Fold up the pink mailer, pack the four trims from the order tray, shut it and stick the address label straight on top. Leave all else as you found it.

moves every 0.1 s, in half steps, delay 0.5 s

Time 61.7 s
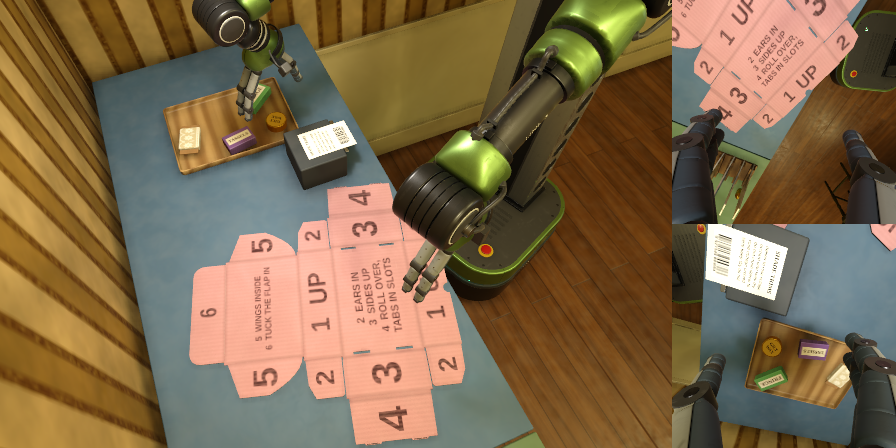C559 R458686445500600500428500430126t500425646i512574647m488574647e512600480 L536669337500600500572500570126t500575645i512426647m488426647e579575379

R504498503 L505496505
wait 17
R502496500t500501500i500499500m500499500 Lt500499500i500501500m500501500
R500494492497508504500t500509500i500491500m500491500 L504494503497492504500t500491500i500509500m500509500
R495490483493516507500t500512500i500488500m500488500 L500494500495484507500t500488500i500512500m500512500
R493486472488526510500t500511500i500489500m500489500 L496496499492472511500t500489500i500511500m500511500
R493482466485534513500t500510499i500490499m500490499 L493494495491466513500t500489500i500511500m500511500
R491480462485538513500t500511500i500489500m500489500 L491496494491462513500t500489500i500511500m500511500
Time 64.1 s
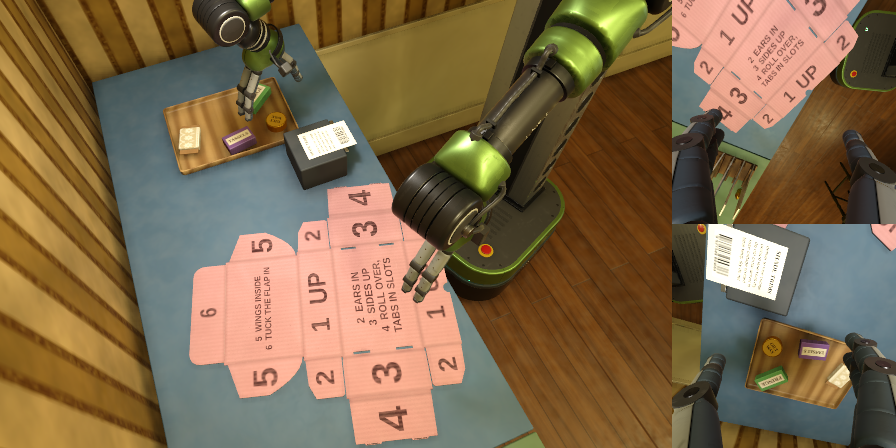C559 R459686445500600500428500430126t500425646i512574647m488574647e512600480 L535669337500600500572500570126t500575645i512426647m488426647e579574379

R492480460486540511500t500511500i500489500m500489500 L489496494491460515500t500489500i500511500m500511500
R492480460486540509500t500512500i500488500m500488500 L489496494493458515500t500489500i500511500m500511500
R493480462484542507500t500511498i500489497m500489497 L489496492495458513500t500489498i500511497m500511497
R495480464485542505500t500511494i500489493m500489493 L491496492497458514500t500489494i500511493m500511493
R497480465485542505500t500512488i500488487m500488487 L491498496497458514500t500488489i500512488m500512488
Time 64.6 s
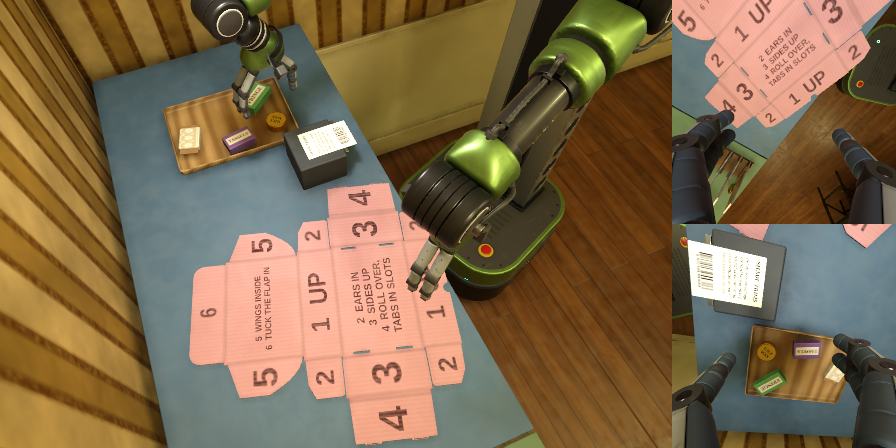C559 R457684440493600494418491443101t500440646i512558647m488558647e514602482 L534668336495600495558507581102t500560646i512441647m488441647e586586383

R498480467485542503500t500512485i500488486m500488486 L492498498499458514500t500487485i500512486m500512486
R500482467484542499500t500511489i500489490m500489490 L492498498502460513500t500489489i500511490m500511490
R502482468484542497500t500511494i500490495m500490495 L494496499504460513500t500489494i500511495m500511495
R502482468485542495500t500510498i500490499m500490499 L496498501504458513500t500490498i500510499m500510499
R504482468485540493500t500509500 L497498504506458513500t500489499i500511499m500511499
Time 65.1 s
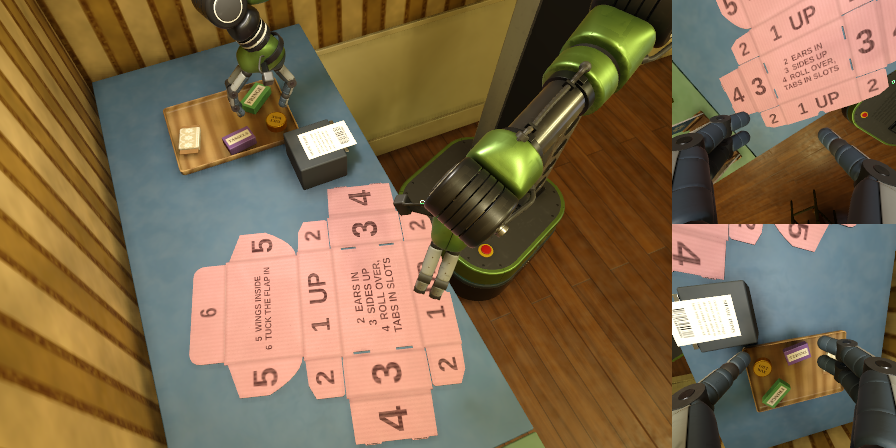C559 R454680430484598487406481473066t500458642i512540643m488540643e516604483 L531668333487598488529515594066t500543643i512459643m488459643e591592386

R506480469485540491500t500504498i500497499m500497499 L496498507508460512500t500495498i500503499m500503499
R508480471486540489500t500503500i500497500m500497500 L498496508510460512500t500497500i500503500m500503500
R510482471486540487500t500503498i500497499m500497499 L498496510512460513500t500496498i500503499m500503499
R512482472486540487500t500509496i500493497m500493497 L500496512511460514500t500491496i500507497m500507497
R514482470485538485500t500501500i500499500m500499500 L499498514514460513500t500498499i500501499m500501499
